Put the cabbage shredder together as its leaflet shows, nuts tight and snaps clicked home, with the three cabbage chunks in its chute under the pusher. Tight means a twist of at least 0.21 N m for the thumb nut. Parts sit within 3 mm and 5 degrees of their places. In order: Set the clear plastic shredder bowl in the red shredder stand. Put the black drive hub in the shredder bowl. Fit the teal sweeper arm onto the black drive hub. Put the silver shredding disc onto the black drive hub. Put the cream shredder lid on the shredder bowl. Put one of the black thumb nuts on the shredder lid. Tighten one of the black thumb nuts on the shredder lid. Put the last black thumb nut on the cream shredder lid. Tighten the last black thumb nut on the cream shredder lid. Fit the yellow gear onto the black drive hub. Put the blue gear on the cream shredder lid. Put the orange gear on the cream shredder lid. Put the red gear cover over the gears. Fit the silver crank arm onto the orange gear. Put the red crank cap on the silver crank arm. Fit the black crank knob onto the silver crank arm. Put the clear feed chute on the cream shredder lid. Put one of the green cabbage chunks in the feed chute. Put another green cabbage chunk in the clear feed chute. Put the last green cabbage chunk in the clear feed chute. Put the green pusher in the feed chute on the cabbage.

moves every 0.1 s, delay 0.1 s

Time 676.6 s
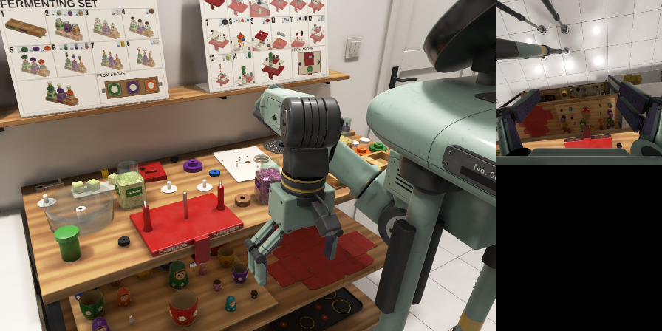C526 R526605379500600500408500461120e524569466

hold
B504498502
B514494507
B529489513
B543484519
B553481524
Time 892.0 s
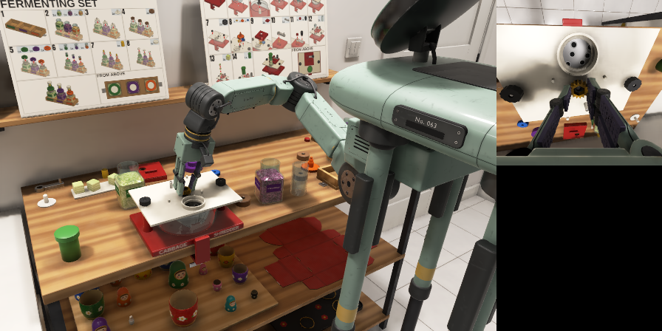C526 R466626481479597511416488447026e541577540

R500503499502500496500
R501504499502500497500
R501503500
R501503500
R501502500500500499500
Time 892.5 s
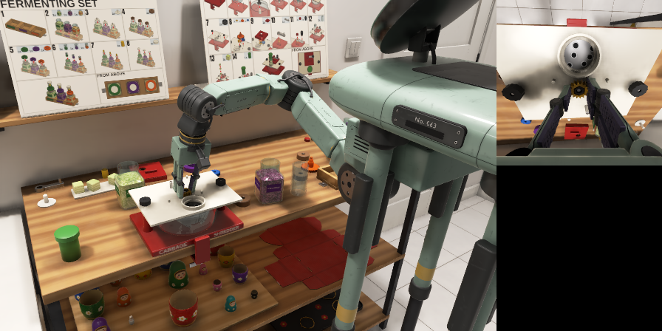C526 R466627481483597514416493447026e539576538

hold
hold
R500500500500500500510
hold
hold
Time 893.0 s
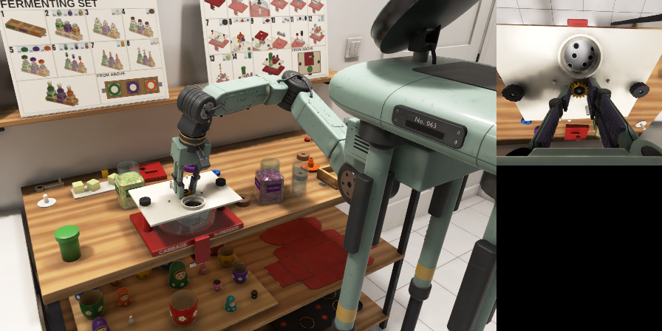C526 R467628481484598514416494447030e538576538

hold
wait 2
R501489498
R503479498
R504475501
R504480508
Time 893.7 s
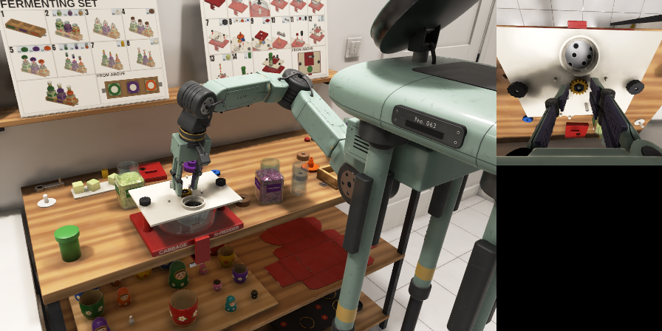C526 R467623480484598514416494447036e539574537

R504488522499500498500
R504496536498501498500
R504502547497501497500
R504505552497501497500
R504507552497500497500
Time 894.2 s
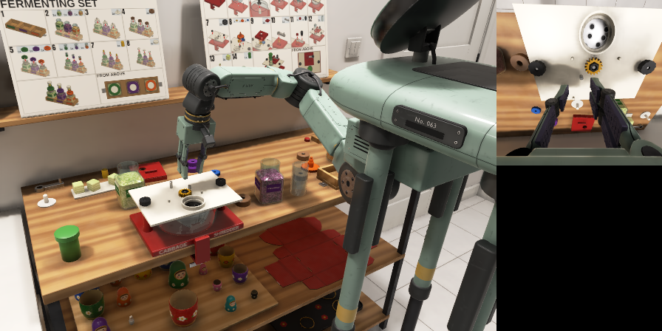C526 R470618497487598511415494447036e550577544

R504510552498500497500
R505513552498500497500
R505516550498501497500
R506519550498501497500
R506522549498500497500
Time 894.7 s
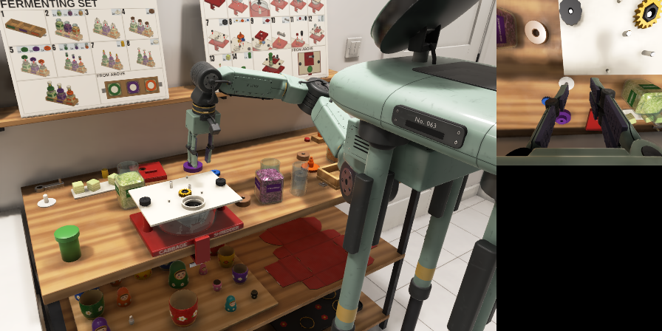C526 R473625523492599506415496448036e561586550

R507524546498500497500
R507526545499500497500
R508528545499500497500
R508527543498500497500
R507525539498500497500
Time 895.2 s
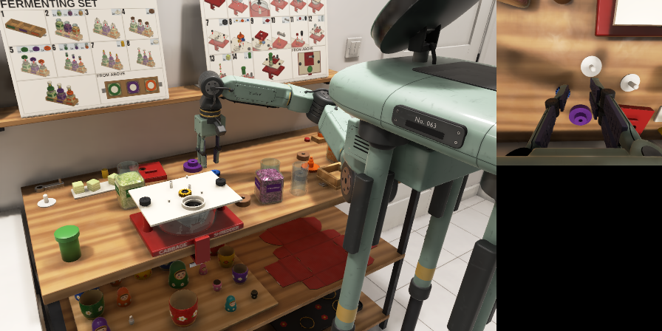C526 R477638547497600502415499448036e568595553

R505520531499500498500
R503512519
hold
hold
R500500499
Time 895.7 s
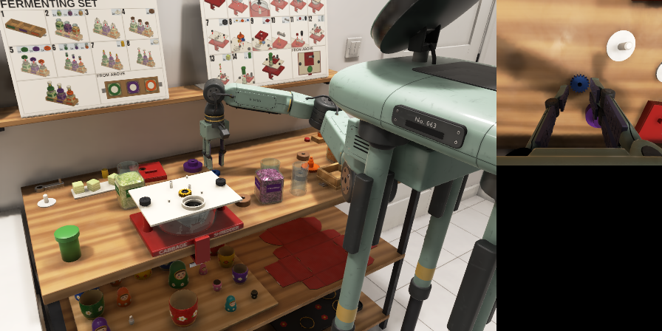C526 R480645558500600500415500448036e569598554

R500500500500500499500
hold
R500500500500500500513
hold
hold
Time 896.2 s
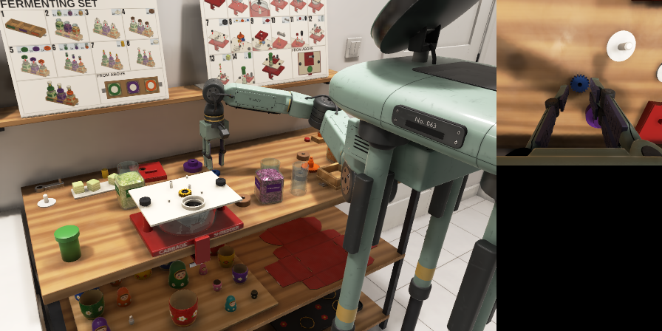C526 R480645558501600500415500448037e569598554

hold
hold
hold
R500505500
R500513500
R500518500
